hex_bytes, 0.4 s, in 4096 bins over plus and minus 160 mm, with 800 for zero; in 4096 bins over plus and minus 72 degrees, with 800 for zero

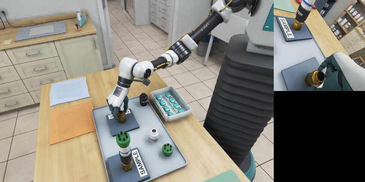R -100 588 550, 0 100 1, -60 1 -80, 27, tips 14 18 124, 15 76 125, 6 43 73, -10 41 64, -22 40 58. Base. Camera 656, -3 64 77, 100 5 0

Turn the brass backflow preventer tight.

8057FE7FE7FF7FF454B6980080080080080080080080080080080181A8007FB814800800800
